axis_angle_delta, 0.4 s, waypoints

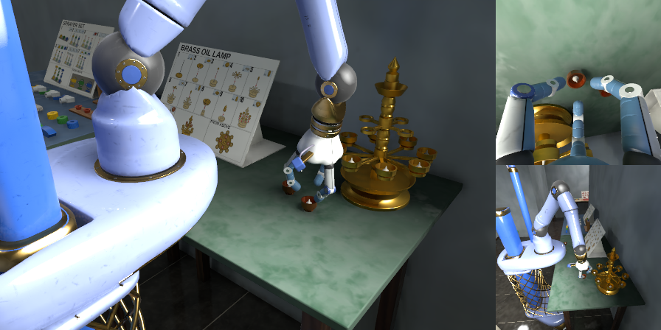R 353 -189 60, 11 19 -97, 47 85 22, 44, tips 0 -31 146, 26 15 145, -25 14 145. Base. Camera -351 -556 500, 71 55 -44, 61 -79 0

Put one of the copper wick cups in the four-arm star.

position: 0.2 0.2 -3.4; rotation: 0.20 -0.21 -0.96 0.1; gripper: 5.0; thumb: 0.0 -0.2 0.1; index: 0.3 0.2 0.1; middle: -0.3 0.2 0.1
base: 0.0 0.0 0.0
